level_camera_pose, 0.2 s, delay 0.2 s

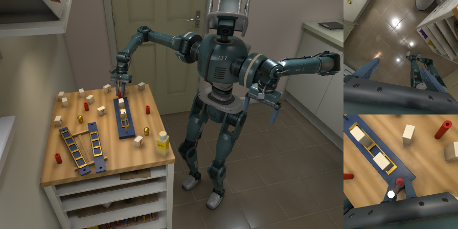R -285 805 1235, -11 90 -41, -97 0 26, 19. L 375 636 840, 0 100 0, -73 0 68, 110. Base. Camera 1845, 1 61 79, 100 -2 0
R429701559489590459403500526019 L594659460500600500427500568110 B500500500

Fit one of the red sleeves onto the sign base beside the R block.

R429701559489590459403500526034
